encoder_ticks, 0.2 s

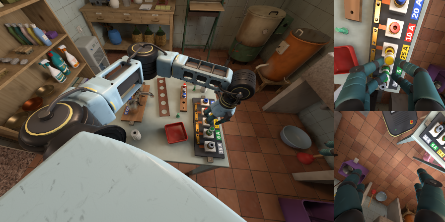R joints 112 77 -90 117 105 -107 -25, 388 -322 254, 0 0 -100, 38 93 0, 112, tips 19 -66 131, 19 66 131, -19 66 131, -19 -66 131. L joints 86 18 -91 97 -96 89 29, 432 4 97, 2 2 -100, 65 -76 0, 16, tips 18 16 131, 19 -17 131, -19 -13 130, -19 12 130. Torso joints 710. Base. Head 35 57. Camera 111 39 547, 44 31 -84, 57 -82 0
3319,2922,1028,3384,3237,835,1761,112,19,-66,131,19,66,131,-19,66,131,-19,-66,131,3026,2252,1014,3150,960,3063,2382,16,18,16,131,19,-17,131,-19,-13,130,-19,12,130,710,0,0,2048,2446,2697

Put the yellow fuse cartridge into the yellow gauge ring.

3319,2922,1028,3383,3237,835,1761,112,19,-66,131,19,66,131,-19,66,131,-19,-66,131,3023,2247,1000,3149,939,3057,2387,1,18,13,130,19,-10,129,-19,-11,129,-19,10,129,710,0,0,2048,2446,2697
